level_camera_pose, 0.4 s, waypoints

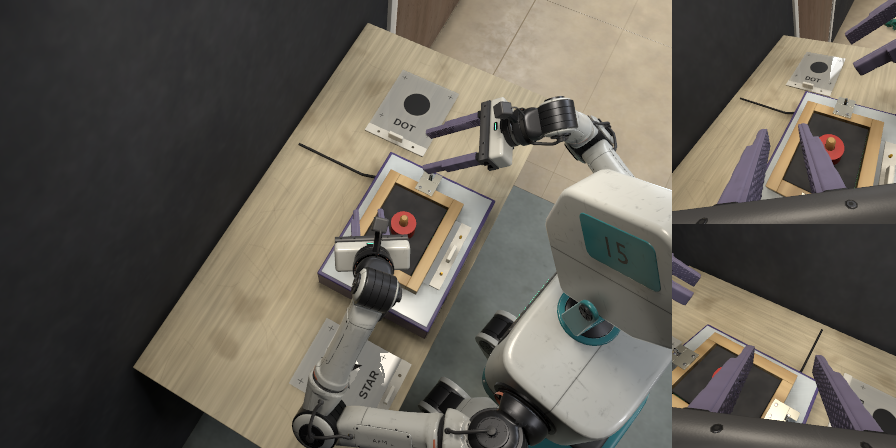R 152 1090 621, -79 60 11, 13 0 99, 72. L 19 1091 475, -2 64 77, 100 0 2, 36. Base. Camera 1377, -4 92 39, 100 4 0
R538773405421560511513500599072 L505773369498564577600500502036 B500500500

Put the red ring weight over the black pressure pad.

done
